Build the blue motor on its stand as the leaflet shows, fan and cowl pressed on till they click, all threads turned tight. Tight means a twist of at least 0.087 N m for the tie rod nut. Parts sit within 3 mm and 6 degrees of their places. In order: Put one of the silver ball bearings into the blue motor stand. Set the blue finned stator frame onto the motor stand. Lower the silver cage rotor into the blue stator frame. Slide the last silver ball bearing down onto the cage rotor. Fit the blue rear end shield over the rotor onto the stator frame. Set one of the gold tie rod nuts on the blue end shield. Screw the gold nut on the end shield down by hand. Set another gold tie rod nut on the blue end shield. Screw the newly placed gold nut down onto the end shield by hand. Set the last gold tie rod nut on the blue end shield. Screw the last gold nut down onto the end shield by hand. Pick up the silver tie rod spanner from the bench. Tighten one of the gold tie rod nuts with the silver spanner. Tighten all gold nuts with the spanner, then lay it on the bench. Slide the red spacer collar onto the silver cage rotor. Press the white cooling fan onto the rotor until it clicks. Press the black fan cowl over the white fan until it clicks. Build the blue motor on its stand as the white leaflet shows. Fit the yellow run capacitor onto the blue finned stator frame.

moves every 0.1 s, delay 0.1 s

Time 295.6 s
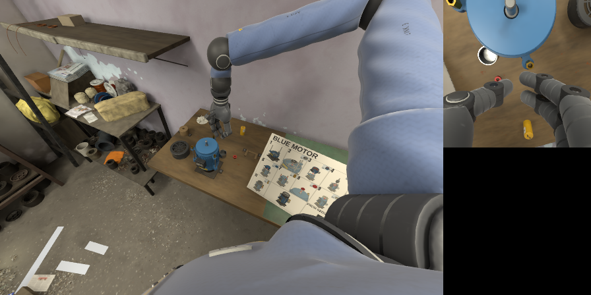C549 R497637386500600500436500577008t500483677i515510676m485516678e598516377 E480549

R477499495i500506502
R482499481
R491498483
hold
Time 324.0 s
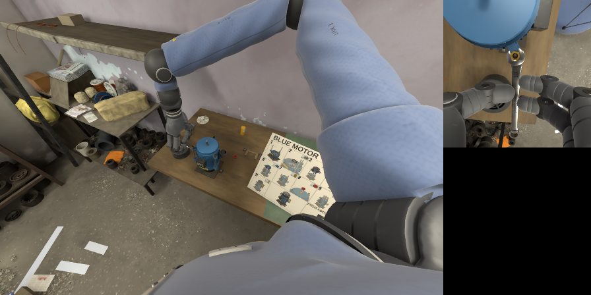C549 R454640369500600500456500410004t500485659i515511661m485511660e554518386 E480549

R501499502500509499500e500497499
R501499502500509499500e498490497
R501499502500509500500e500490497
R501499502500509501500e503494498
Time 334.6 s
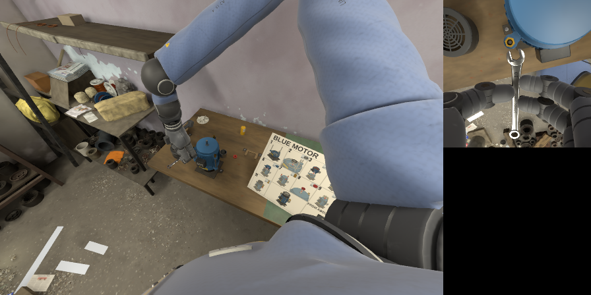C549 R457640352500600500575500434004t500485659i515511661m485511660e545498378 E480549

hold
R499499499500500500500
hold
hold
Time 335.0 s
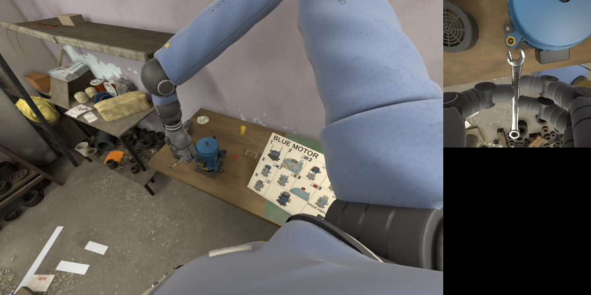C549 R457641351500600500577500436004t500485659i515511661m485511660e545498378 E480549

R500497500
R500497501500500501500
R500498501
R501498501
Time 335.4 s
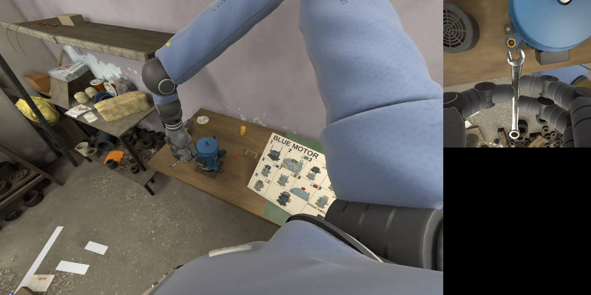C549 R457640352500600500577500436004t500485659i515511661m485511660e546498378 E480549

R500498501
hold
R499499500
R500499500
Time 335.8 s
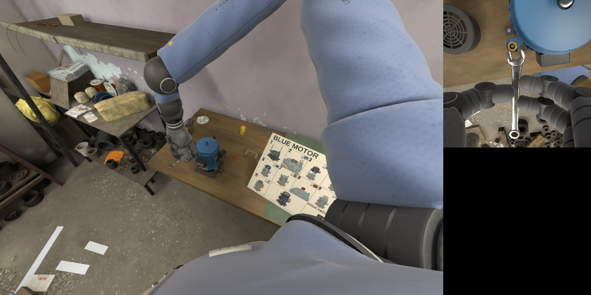C549 R457640353499600500577500436004t500485659i515511661m485511660e547498378 E480549

R500499500
R500499500e501499500
R501499501
R501498503t500504497
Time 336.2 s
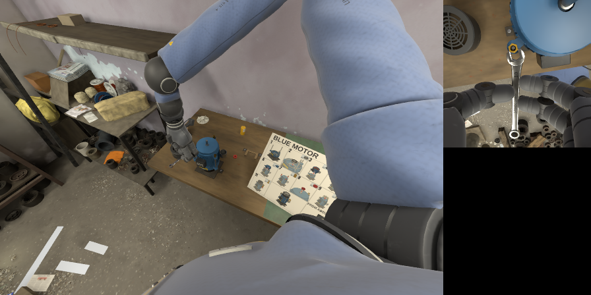C549 R458640354499600500577500436004t500485659i515511661m485511660e547497378 E480549

R501499503
R501499503
hold
hold
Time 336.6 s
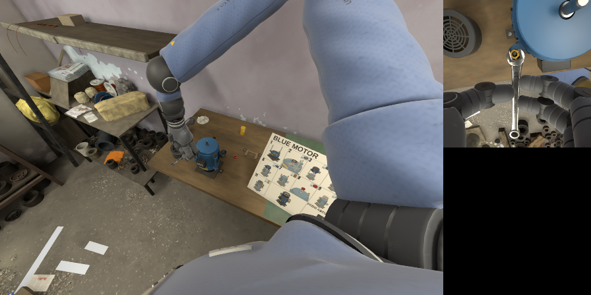C549 R458640355499600500577500436004t500485659i515511661m485511660e548497378 E480549

hold
R498499500500503500500
R497499501500507500500
R497499501500509500500
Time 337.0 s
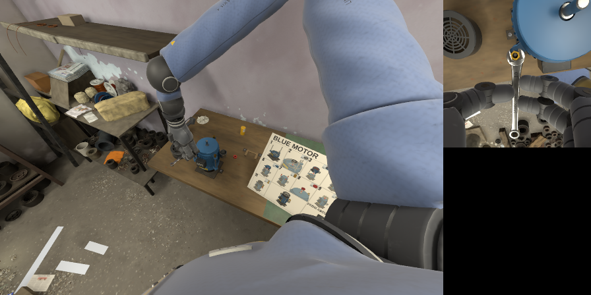C549 R458640356499600500575500433004t500485659i515511661m485511660e548498379 E480549

R497498501500509500500
hold
hold
hold
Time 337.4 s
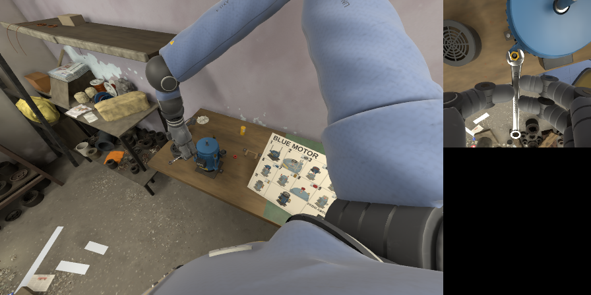C549 R457640356499600500568500426004t500485659i515511660m485512660e548499379 E480549

R498498500501503500500i500498499
R497498501501505500500
R496498501500505500500
R497498501500505500500
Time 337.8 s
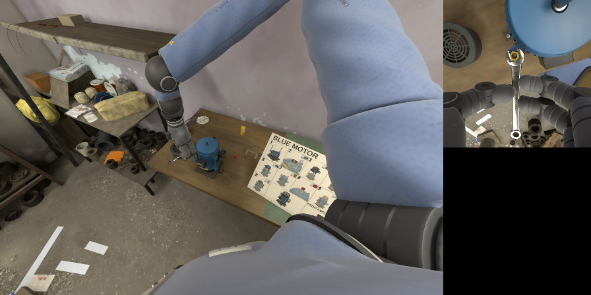C549 R457640357499600500564501423004t500485659i515511661m485512660e548499379 E480549

hold
hold
R496498501501504500500
R495498502501508500500
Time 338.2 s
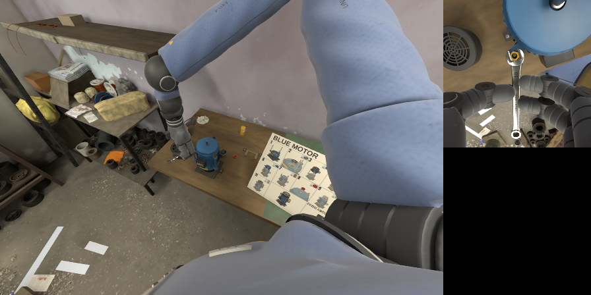C549 R456640357500600500561500421004t500485659i515511661m485512660e547500379 E480549

Re499500500
R497498500500502500500
hold
hold
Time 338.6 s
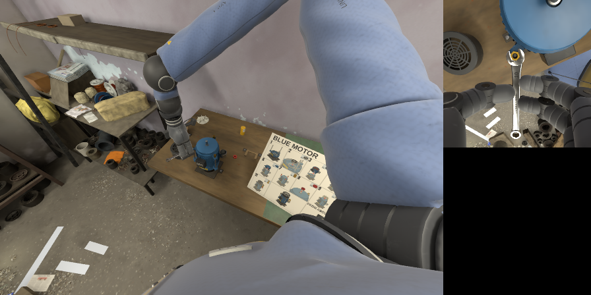C549 R456640358500600500556500417004t500486659i515512661m485512660e547499379 E480549

R497498500500504501500
R496498501500507501500
R496498501500505500500
hold
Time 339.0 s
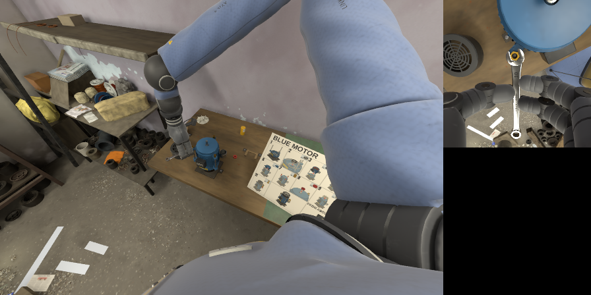C549 R455640358499600500551501414004t500486659i515512660m485512660e547500380 E480549

hold
hold
R496498500501504500500
R495498501501507500500
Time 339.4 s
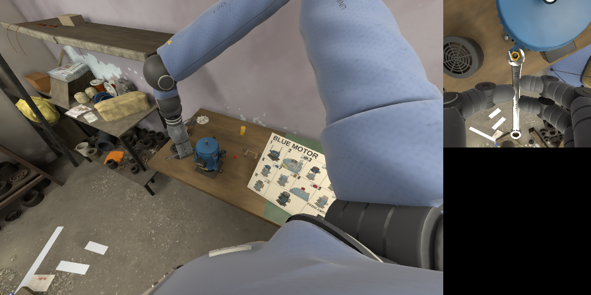C549 R455640358499600500549500413004t500486659i515512661m485512660e547500380 E480549

hold
R497498499500502501500
hold
hold
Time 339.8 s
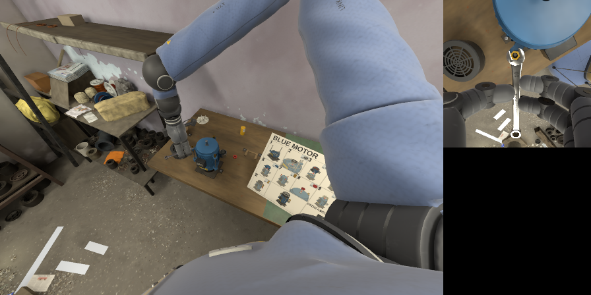C549 R455640359499600500544501410004t500486659i515512660m485512660e547501380 E480549

R497498500500504499500
R496498502500507499500
R496498501500505500500
hold
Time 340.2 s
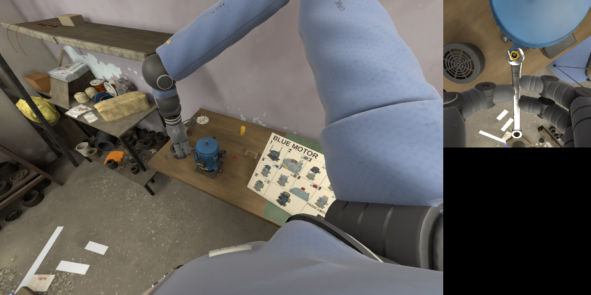C549 R454640359500600500538500408004t500486659i515512661m485512660e547501380 E480549

hold
R497498501501503500500
R496498502501506500500
hold
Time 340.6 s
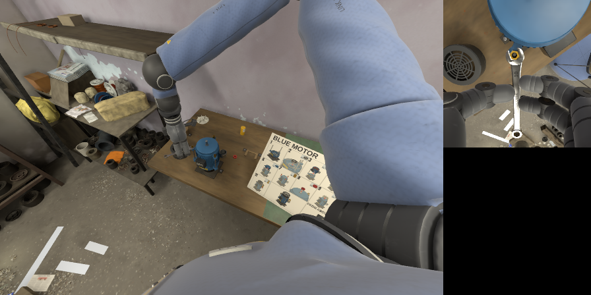C549 R454640360499600500535501406004t500486659i515511660m485512660e547502380 E480549

hold
Re500498499
hold
hold
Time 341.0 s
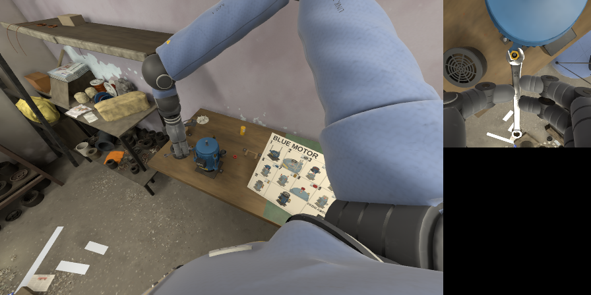C549 R454640360499600501533501406004t500486659i515512660m485512660e546501380 E480549

R497498502500503500500
R496498503500506500500
hold
Rt500503498i500496498
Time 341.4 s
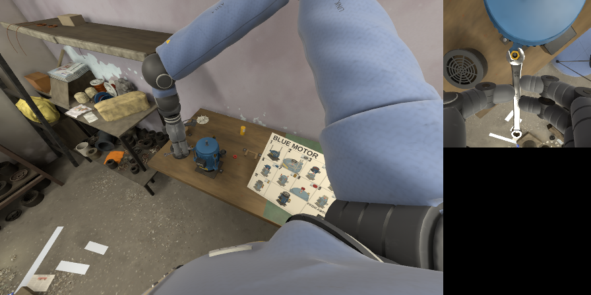C549 R454640361499600500528500404004t500486659i515512660m485513660e547502380 E480549

hold
hold
R497497501501503500500
R497497502501505500500
hold
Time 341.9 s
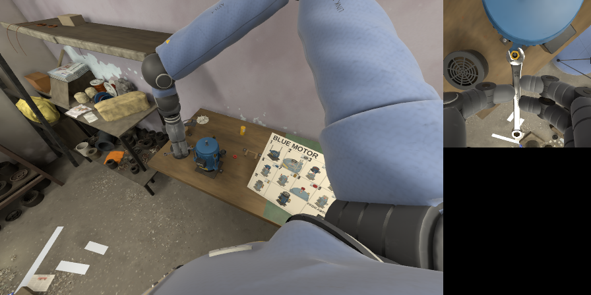C549 R453640361500600501525501403004t500486659i515512661m485513660e546502380 E480549

hold
hold
R497498501500503500500
R497498502500505500500
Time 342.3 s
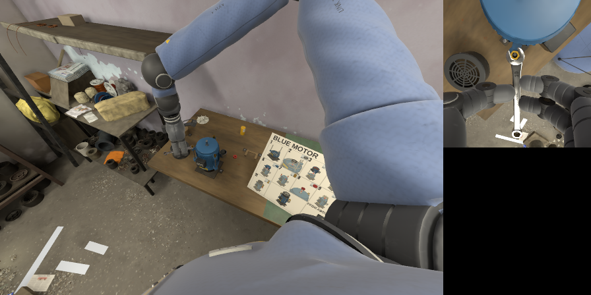C549 R453640361499600501523501403004t500486659i515512661m485513660e547502381 E480549

hold
hold
hold
R497497501500503500500
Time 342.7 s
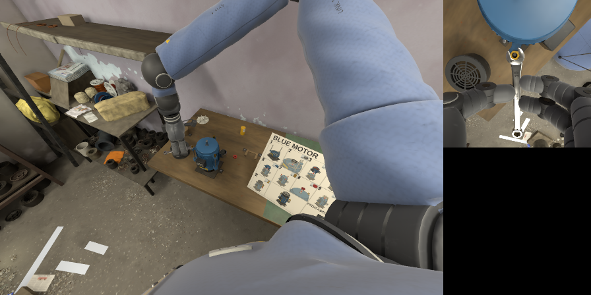C549 R453640362500600500520501402004t500486659i515512661m485513661e547502381 E480549

R497497502500505500500
hold
hold
hold
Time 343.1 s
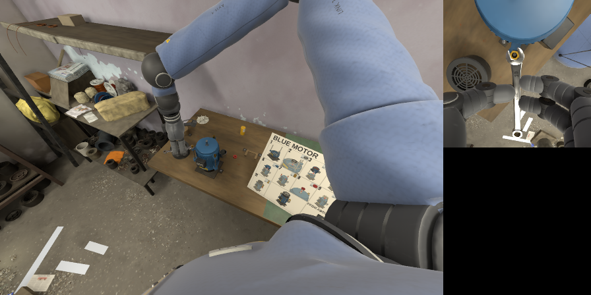C549 R453640362500600500516500401004t500486659i515512661m485513661e547503381 E480549

R497498502501503500500
R497498503501505500500
hold
hold
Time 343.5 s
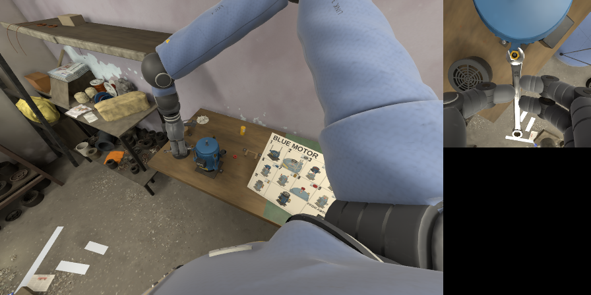C549 R453640363500600501511501401004t500486659i515512661m485513661e547503381 E480549

hold
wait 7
R498498500500498500500
R498498499500496500500
R498498498501495500500
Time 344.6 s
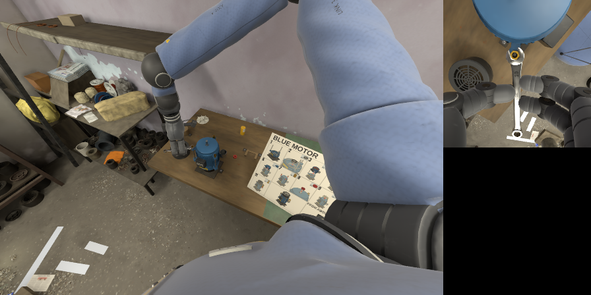C549 R453640363500600500513500401004t500486659i515512661m485513661e547503381 E480549

R499498498501494500500
R499498498
Re501498499
Rm500497499
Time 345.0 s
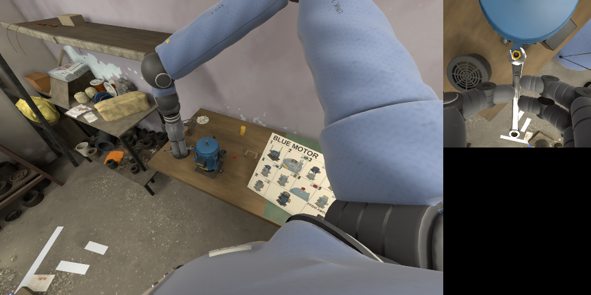C549 R453640362500600501519501402004t500486659i515512661m485512660e547502380 E480549

hold
hold
R498498498
R497498498
R496498498
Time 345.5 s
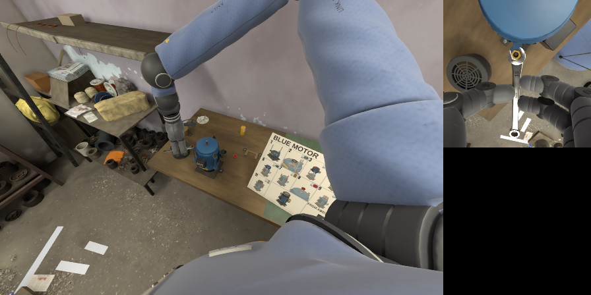C549 R453640362500600501519501402004t500486659i515512661m485511660e546502380 E480549

R495498497
R499498499
hold
hold
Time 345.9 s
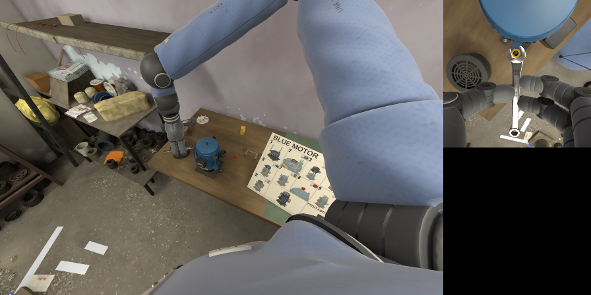C549 R453640362499600501519501402003t500486659i515512661m485511660e546502380 E480549

hold
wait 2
R500498499500499500500
R500498497500496500500
R499498496500495500500
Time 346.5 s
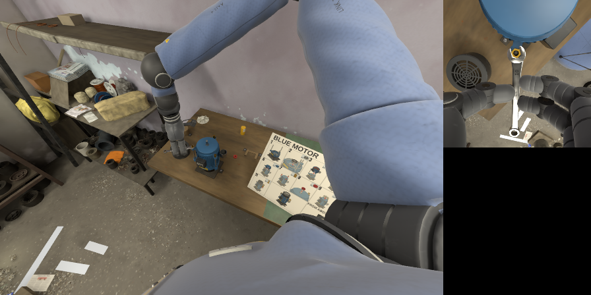C549 R453640362499600501520501402003t500486659i515512661m485511660e547502380 E480549

hold
R497499497
R496499496
R495499496
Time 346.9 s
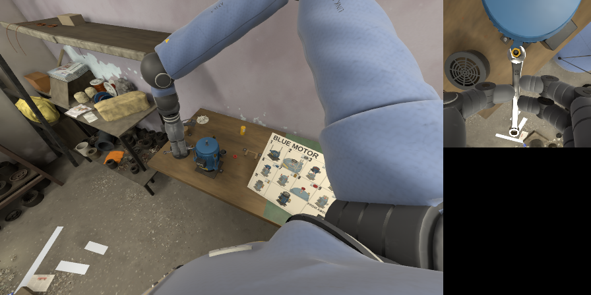C549 R452640361499600501524501403003t500486659i515511660m485511661e546502380 E480549

R495499496
R495499496
R494498496
R495498496
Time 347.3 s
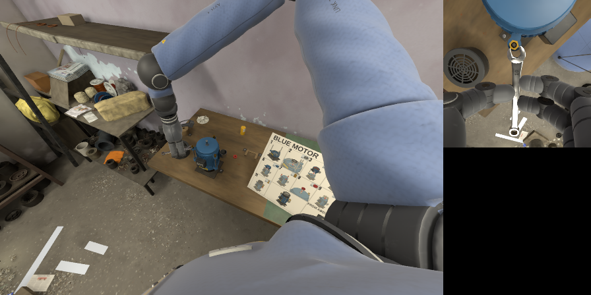C549 R450640360499600501524501403003t500486659i515511660m485511661e544502380 E480549

hold
R499499498
hold
hold
R499490498500497500500
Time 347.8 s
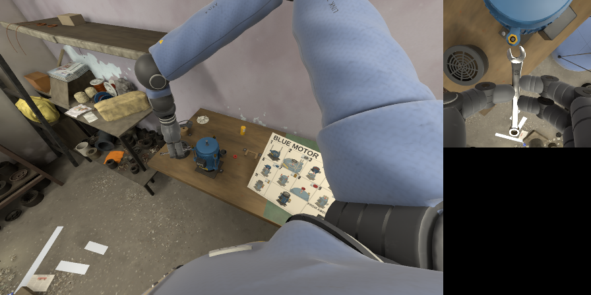C549 R449640359499600501524501403003t500486659i515511660m485511661e543502380 E480549

R499481498500494500500
R501476498500488500500
R505476498500481499500e509481491
R512479498501476499500e514480491
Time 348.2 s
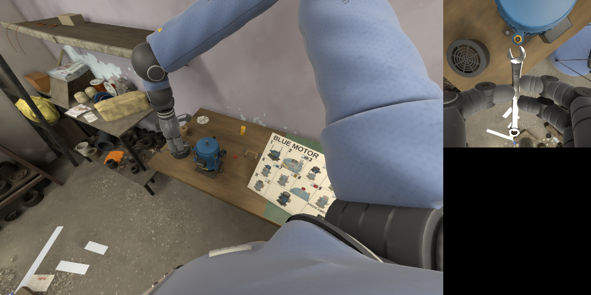C549 R450631359499600500541501409003t500486659i515511660m485511661e546495377 E480549

R519483497500473500500e522484492
R524486498500472500500
R527488497500472499500
R528489497500473499500
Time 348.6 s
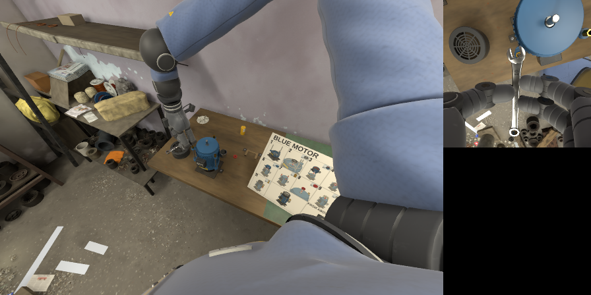C549 R460625358499600500575501434003t500486659i515511660m485511661e556488374 E480549

R528490497500473499500
R528490497500473499500e530491492
R529490497500472499500e530490490
R528489496500472499500e531492491
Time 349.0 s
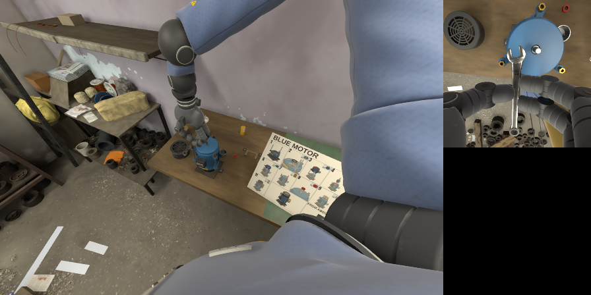C549 R473621357499600500596501471003t500486659i515511660m485511661e570484369 E480549

R528489497500473499500e531494491
R528490497500473499500e532495490
R528490497500472499500e533496489
R528490497500472499500e533497489
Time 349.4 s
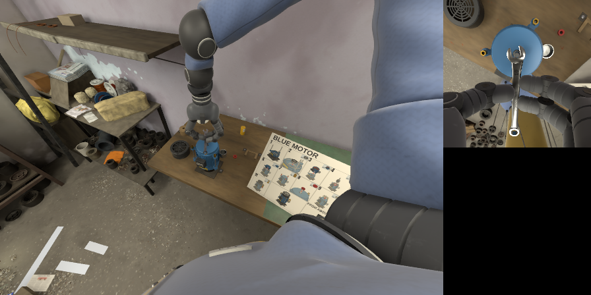C549 R486617357499600500599501513003t500486659i515511660m485511661e583481365 E480549

R529490497500473499500e533497488
R527491497500473499500e532499489
R525493497500472499500e530501490
R522498497500472499500e527506494
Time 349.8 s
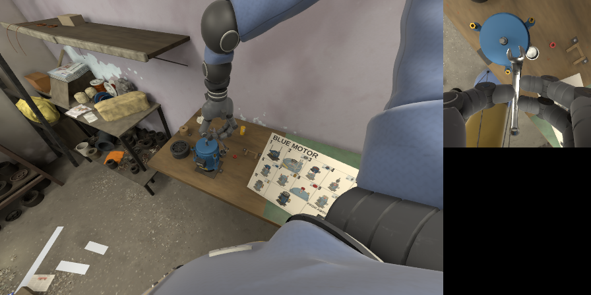C549 R498614356500600500585500552003t500486659i515511660m485511661e596480359 E480549

R519501498500473499500e528521502
R516506498500473499500e524525506
R513512499500472500500e516518504
R509517498501472500500
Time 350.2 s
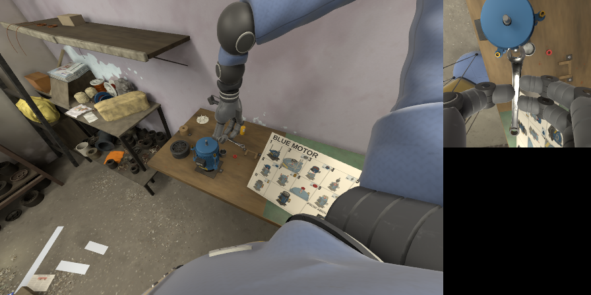C549 R506617356500600499556501583003t500486659i515511660m485511661e605487360 E480549

R505521497501473499500
R502525498500473499500
R500528500500473500500
R500528500501476500500e502531516
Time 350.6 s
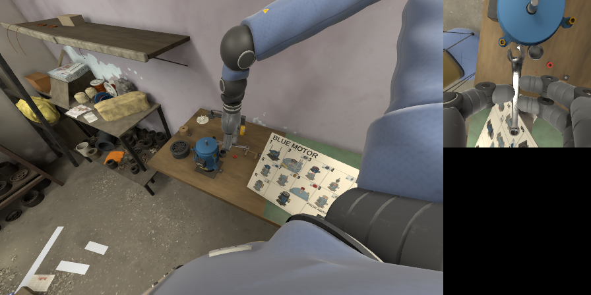C549 R508628356500600500518500598003t500486659i515511660m485511661e604494365 E480549

R501526499501480500500e503534516
R500521498500487500500
R500515498500494500500
R499508498
